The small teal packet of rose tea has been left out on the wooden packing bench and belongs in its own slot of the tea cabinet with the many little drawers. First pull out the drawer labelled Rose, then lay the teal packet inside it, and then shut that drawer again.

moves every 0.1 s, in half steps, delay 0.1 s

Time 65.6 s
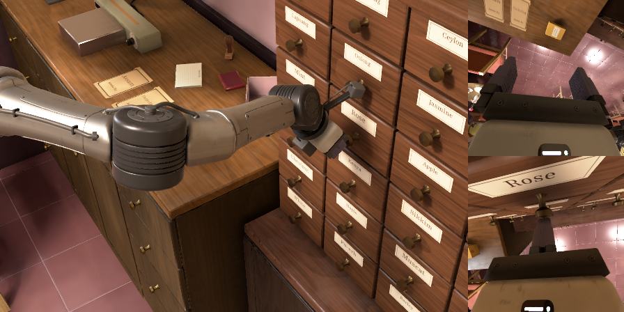C540 R541702492548582530553500415000e466638422 L449644613500600500567500425094e368610619

R480490487502500498540
R456486471500500500540
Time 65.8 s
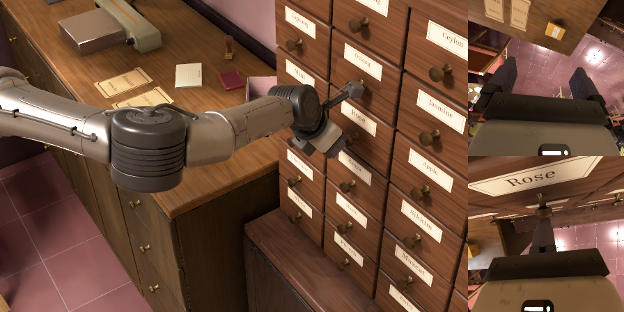C540 R540701492549582531553500415000e465638421 L449644614500600500567500426094e368610619

R439484460500500500540
R434482458500500500540
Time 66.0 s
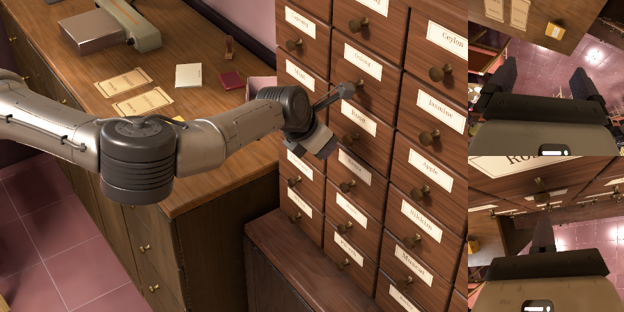C540 R535699488549582531553500415001e462639416 L449644614500600500567500426094e368610619

R434480458500500502540
R433478460500500502540
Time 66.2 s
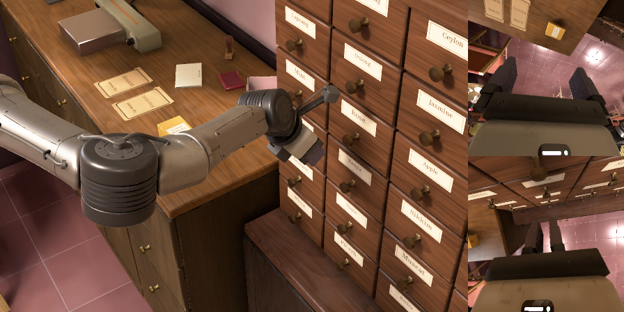C540 R527697483549582531553500415019e456640409 L449644614500600500567500426094e368610619

R435480460500500500540
R450486468500500500540
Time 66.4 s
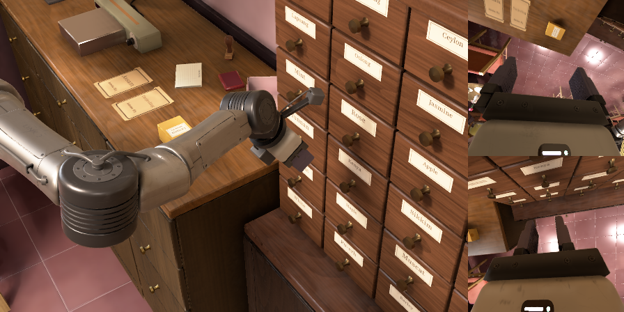C540 R520694479549582530553500415037e450642402 L449644614500600500567500426094e368610619

R467492479500500500540e467518475
R485494492500498500540
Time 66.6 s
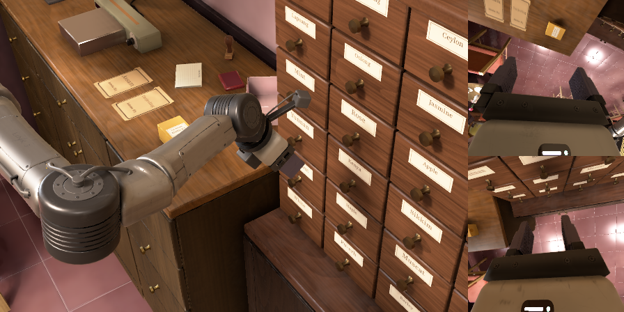C540 R516693476549582530553500415051e445644397 L449644614500600500567500425094e368610619

R494498499500498500534
hold
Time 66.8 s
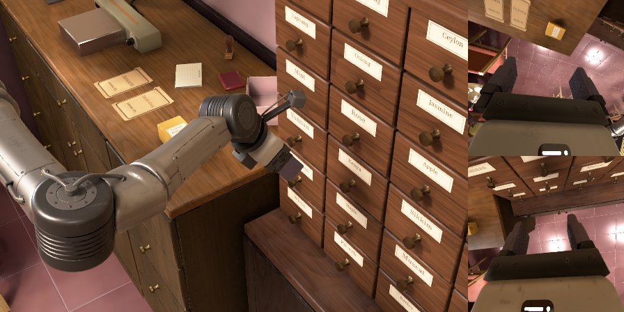C540 R514693475549582531553500415073e443646396 L449644614500600500567500426094e368610619

hold
hold
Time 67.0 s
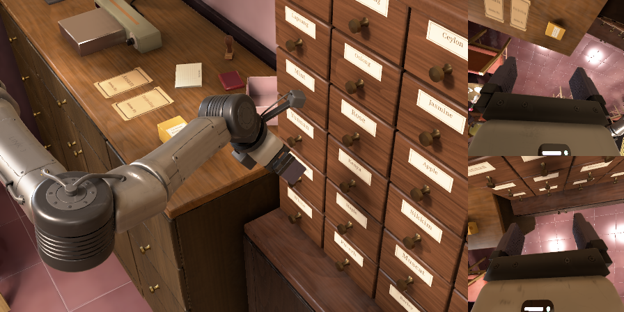C540 R514693475549582531553500415091e443646396 L449644614500600500567500426094e368610619

hold
hold
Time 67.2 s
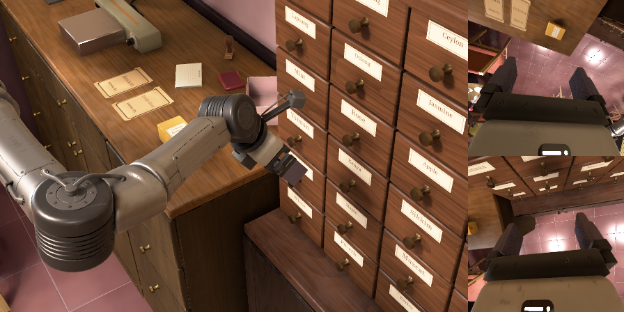C540 R514693475549582531553500415094e443646396 L449644614500600500567500426094e368610619

hold
hold
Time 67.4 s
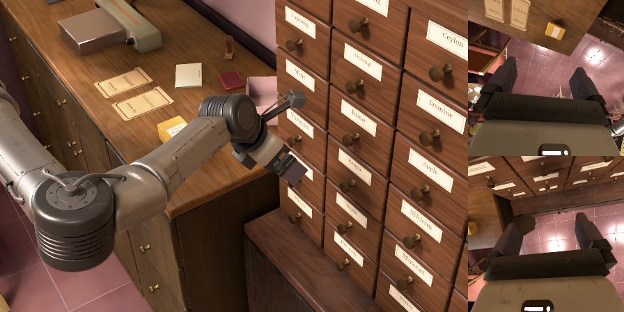C540 R514693475549582531553500415094e443646396 L449644614500600500567500426094e368610619

hold
hold
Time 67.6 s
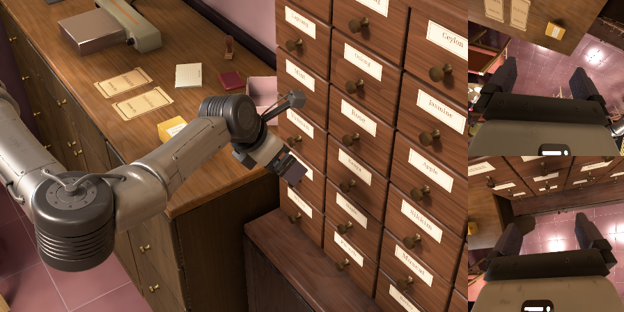C540 R514693475549582531553500415094e443646396 L449644614500600500567500426094e368610619

hold
hold
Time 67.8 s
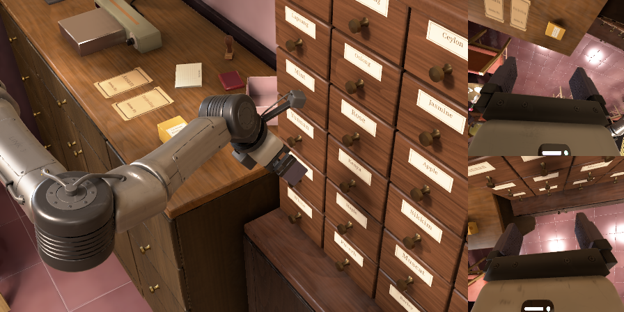C540 R514693475549582531553500415094e443646396 L449644614500600500567500426094e368610619

hold
hold
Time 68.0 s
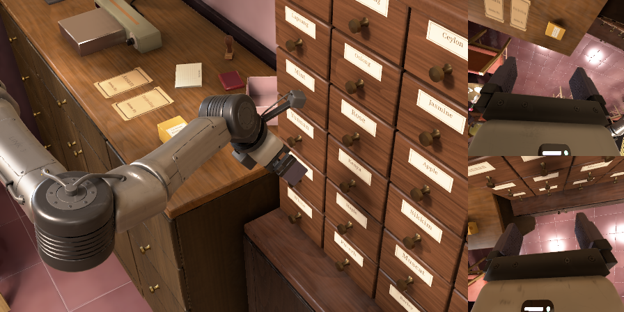C540 R514693475549582531553500415094e443646396 L449644614500600500567500425094e368610619

hold
hold
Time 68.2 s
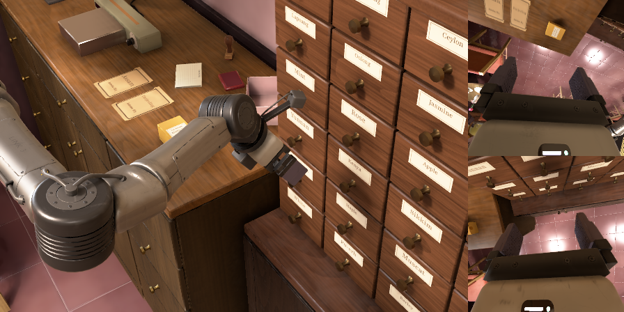C540 R514693475549582531553500415094e443646396 L449644614500600500567500426094e368610619

hold
hold
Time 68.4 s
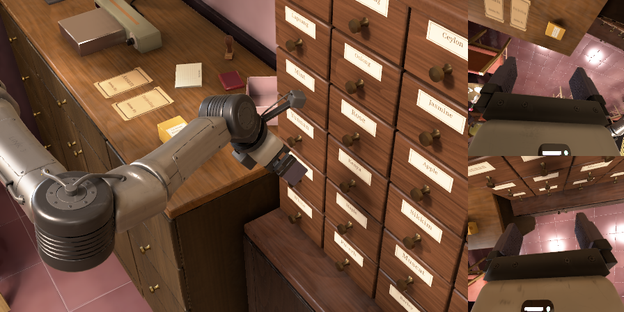C540 R514693475549582531553500415094e443646396 L449644614500600500567500426094e368610619

done
